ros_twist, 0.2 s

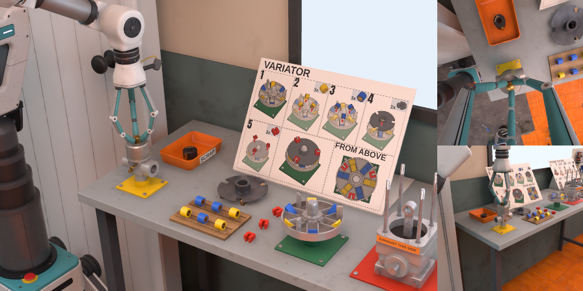R 492 80 141, 0 0 -100, 75 -67 0, 14, tips 0 -14 198, 13 3 198, -9 9 198. Camera 1702 -989 952, -58 66 -47, 77 64 -5

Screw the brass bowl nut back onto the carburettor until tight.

twist: {linear: {x: -0.002, y: -0.001, z: 0.001}, angular: {x: 0.00, y: 0.01, z: -0.73}}
gripper: {position: 0.000}
thumb: {thumb_x: 0.000, thumb_y: 0.000, thumb_z: 0.000}
index: {index_x: -0.004, index_y: 0.008, index_z: 0.000}
middle: {middle_x: -0.008, middle_y: -0.004, middle_z: 0.000}
